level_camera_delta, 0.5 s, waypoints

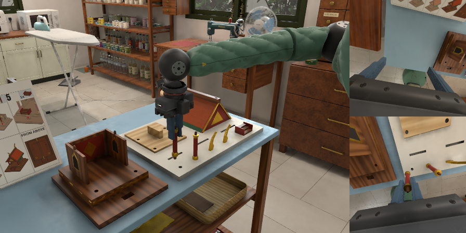R -3 405 784, 0 100 0, 72 0 69, 18. L -448 270 494, 0 100 0, 74 0 67, 110. Camera 548, 0 41 91, 100 1 0

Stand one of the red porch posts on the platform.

R342458401500500500483 L499501500500500500500
